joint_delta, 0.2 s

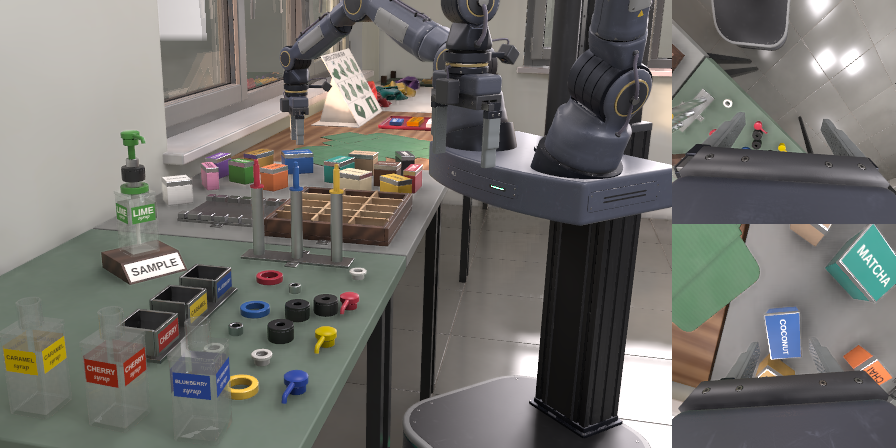R joints 73 48 -6 52 0 61 -61, 198 -771 98, 0 0 -100, 26 97 0, 71. L joints -4 16 -2 109 -23 58 15, 409 237 259, 0 0 -100, 0 100 0, 110. Torso joints 530. Base. Camera 1135 1141 495, -46 -84 -29, -87 49 0

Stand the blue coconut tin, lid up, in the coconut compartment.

R501521501496501483501500 L500501500499500500501500
